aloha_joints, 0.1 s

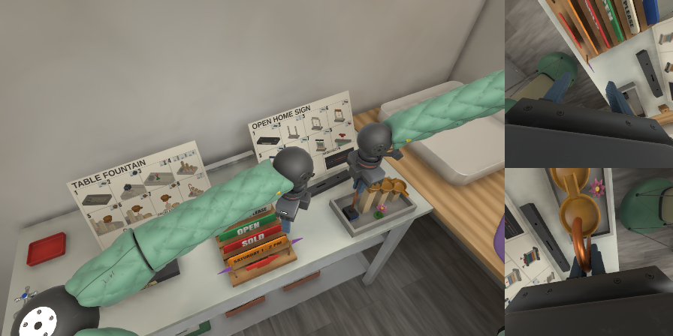R joints -37 135 38 129 -67 62 -21, 592 -233 177, 0 1 -100, -99 14 0, 9. L joints 107 36 -91 123 -74 90 -56, 584 32 244, 0 0 -100, 61 -79 0, 67. Torso joints 609. Camera 251 278 924, 60 -27 -75, -49 -87 -8
[1.868, 0.627, -1.581, 2.143, -1.289, 1.576, -0.970, 0.61, -0.652, 2.352, 0.655, 2.245, -1.167, 1.091, -0.365, 0.08, 0.609]

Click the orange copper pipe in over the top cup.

[1.868, 0.626, -1.581, 2.142, -1.289, 1.577, -0.970, 0.61, -0.667, 2.356, 0.646, 2.247, -1.184, 1.074, -0.358, 0.00, 0.609]
